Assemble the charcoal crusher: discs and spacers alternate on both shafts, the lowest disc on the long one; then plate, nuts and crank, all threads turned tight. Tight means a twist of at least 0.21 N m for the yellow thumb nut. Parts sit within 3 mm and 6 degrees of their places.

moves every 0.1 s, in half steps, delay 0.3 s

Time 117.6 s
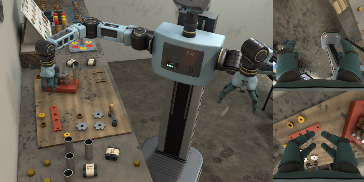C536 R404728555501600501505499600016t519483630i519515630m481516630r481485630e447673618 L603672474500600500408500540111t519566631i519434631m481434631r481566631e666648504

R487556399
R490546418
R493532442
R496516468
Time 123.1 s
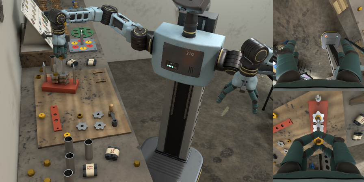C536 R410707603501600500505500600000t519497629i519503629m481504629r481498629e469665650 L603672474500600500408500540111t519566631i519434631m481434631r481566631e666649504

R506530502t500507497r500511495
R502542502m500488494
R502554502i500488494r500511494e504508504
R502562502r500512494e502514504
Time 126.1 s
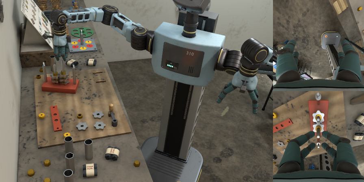C536 R411708603499600499505501600017t518483632i519516631m481516631r481484631e470666651 L603672474500600500408500540111t519566631i519434631m481434631r481566631e666648504

B499499500
B493494500
B481484501
R500500506 B469474501
B462468501
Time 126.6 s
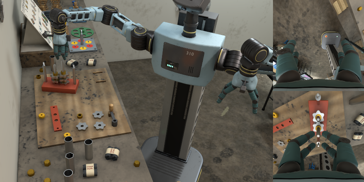C536 R411707604500600500505500600017t518483632i519516631m481516631r481484631e470666651 L603672474500600500408500540111t519566631i519434631m481434631r481566631e666648504

B462468501
B469474501
B481485501
hold
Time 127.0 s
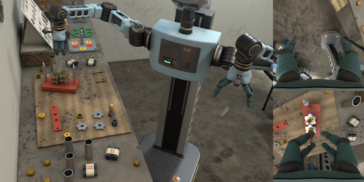C536 R407707616499600500505500600017t518483632i519516631m481516631r481484631e466666664 L600672487500600500408500540111t519566631i519434631m481434631r481566631e663648518

hold
hold
hold
hold
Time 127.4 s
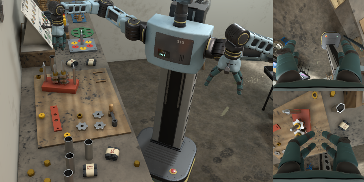C536 R403707629500600499505501600017t518483632i519516631m481516631r481484631e462666675 L596671500500600499408500540111t519566631i519434631m481434631r481566631e659649529

hold
hold
hold
R530498462t500495499i500506500m500506500r500494500
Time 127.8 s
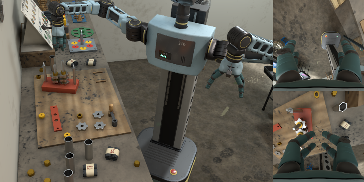C536 R404707627500600500505500600017t518483632i519516631m481516631r481484631e462666674 L597672498500600500408500540111t519566631i519434631m481434631r481566631e659648529

R556502427t500483499i500517500m500518500r500482500
R577504398t500483500i500517500
R584508389i500513500e477504481
R584514389500502498500e469508474
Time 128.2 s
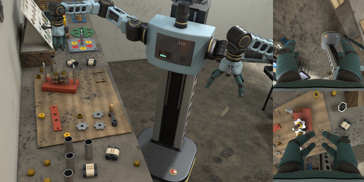C536 R404707626500600500505500600019t518483631i519517631m481517631r481483631e462666674 L597672498500600500408500540111t519566631i519434631m481434631r481566631e659648529

R584524391e462510466
R583534394
R581542396
R579550398
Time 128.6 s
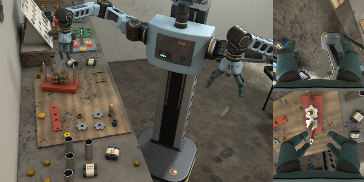C536 R417708608499600500505500600051t518466631i519533631m481533631r481467631e459666671 L597672498500600500408500540111t519566631i519434631m481434631r481566631e659648529

R577558400
R577564400
R575568402
R573570402
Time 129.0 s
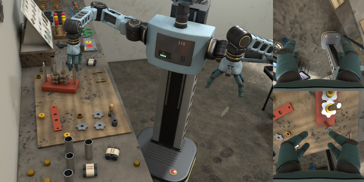C536 R431715590499600501506499600052t518466631i519534631m481534631r481466631e452667663 L597672498500600500408500540111t519566631i519434631m481434631r481566631e659648529

R573570404
R575570404
R575570404498502500500
R571568406
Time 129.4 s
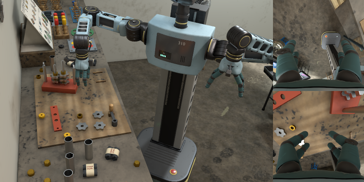C536 R443726574500600501506499600052t518466631i519534631m481534631r481466631e443670650 L597672498500600500408500540111t519566631i519434631m481434631r481566631e659648529

R567564412
R554550429e495532412
R539536450
R523520473
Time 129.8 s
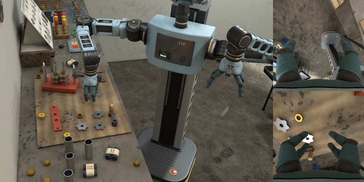C536 R456738558500600501506499600052t518466631i519534631m481534631r481466631e438677631 L597672498500600500408500540111t519566631i519434631m481434631r481566631e659648529

hold
hold
hold
hold
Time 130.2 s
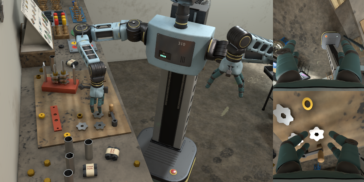C536 R463745548500600501506499600053t518466631i519534631m481534631r481466631e438682619 L597672498500600500408500540111t519566631i519434631m481434631r481566631e659649529

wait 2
R500524498
R498546496
R498556496
R500548498t500505500i500495500m500495500r500505500
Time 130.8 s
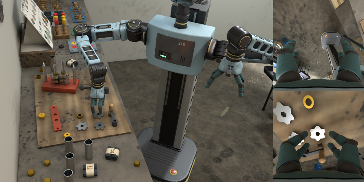C536 R464746547500600500506500600053t518466631i519534631m481534631r481466631e438682619 L597672498500600500408500540111t519566631i519434631m481434631r481566631e659649529

R500532502
R500518502t500505500i500495500m500495500r500505500
R500508502t500505500i500495500m500499500r500505500
Rt500502500i500498500m500498500r500502500
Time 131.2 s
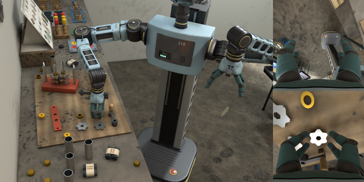C536 R463754546500600500506500600051t518467631i519534631m481534631r481466631e438685617 L597672498500600500408500540111t519566631i519434631m481434631r481566631e659649529

Rt500507498i500490498m500489498r500510498
Rt500512497i500480495m500479495r500519495
Rt500515495i500475492m500474492r500524492
Rr500523493
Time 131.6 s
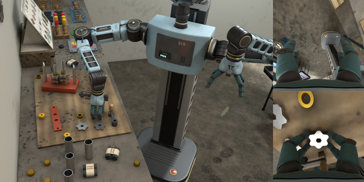C536 R463756546500600500506500600043t518471631i519530631m481531631r481470631e438685617 L597672498500600500408500540111t519566631i519434631m481434631r481566631e659649529

Ri500477493m500476493
R498494504
R483470519
R464440536
R443422555
R431420568
R424424574
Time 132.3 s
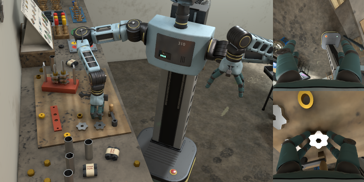C536 R463755547500600500506500600040t519473630i519528631m481529631r481471631e438685618 L597672498500600500408500540111t519566631i519434631m481434631r481566631e659649529

R420426576
R418426576
R418426576500498500500
R418426576
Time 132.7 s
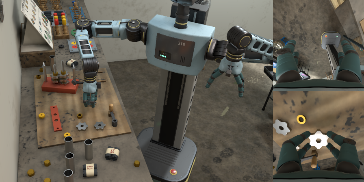C536 R452742557500600500506500600040t519473630i519528631m481529631r481471631e438678632 L597672498500600500408500540111t519566631i519434631m481434631r481566631e659649529

R420426576
R420428576
R420428576
R418428576
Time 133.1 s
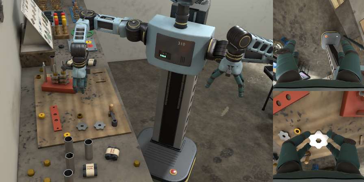C536 R438730569500600499506501600040t519473630i519528631m481529631r481471631e442672646 L597672498500600500408500540111t519566631i519434631m481434631r481566631e659649529

R418430578e518498531
R418436578e513502521
R416446581e511502517
R416462581
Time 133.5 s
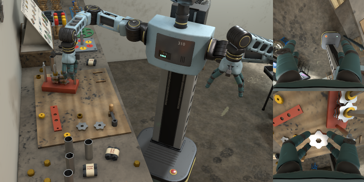C536 R423718582500600499506501600040t519473630i519528631m481529631r481471631e446668655 L597672498500600500408500540111t519566631i519434631m481434631r481566631e659649529

R418476578
R433490564
R452496547502498502500
R473498527
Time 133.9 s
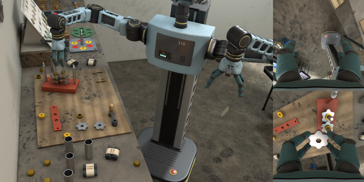C536 R409709595501600499506501600040t519473630i519528631m481529631r481471631e449668659 L597672498500600500408500540111t519566631i519434631m481434631r481566631e659648529

hold
hold
hold
hold
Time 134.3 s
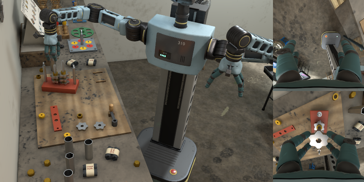C536 R399708604501600499505501600040t519473630i519528631m481529631r481471631e449668660 L596672498500600500408500540111t519566631i519434631m481434631r481566631e659648529

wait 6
R506520500
R508540500
R508550500
R506544502
